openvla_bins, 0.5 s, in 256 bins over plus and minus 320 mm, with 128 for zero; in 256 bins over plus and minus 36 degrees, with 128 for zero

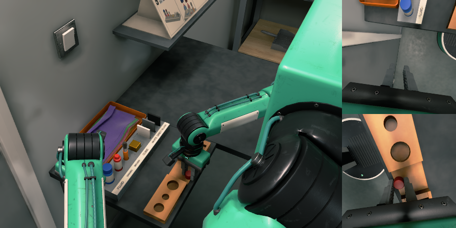R 58 190 1149, -1 72 70, -79 -43 43, 23. L -232 199 901, -25 60 76, 84 53 -14, 20. Base. Camera 947, 2 -72 -69

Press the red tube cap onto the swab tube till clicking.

120 114 112 128 127 127 30 128 128 128 128 128 128 47 128 128 128
